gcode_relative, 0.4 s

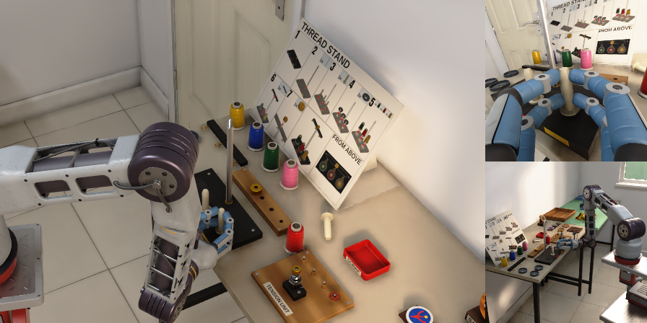R 347 -516 64, 79 -61 1, -61 -79 -10, 8, tips 19 -14 146, 18 11 146, -18 15 146, -18 -9 145. Camera -892 -281 1363, 73 -17 -66, -20 -98 3

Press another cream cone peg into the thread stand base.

G91 G1 X-0.4 Y-0.2 Z-7.8 A0.0 B0.0 C0.0 S0.0
M100 (thumb) 0.4 4.0 -4.1
M100 (index) 0.0 -5.3 -7.0
M100 (middle) 0.0 -4.8 -7.4
M100 (ring) 0.0 4.3 -6.5
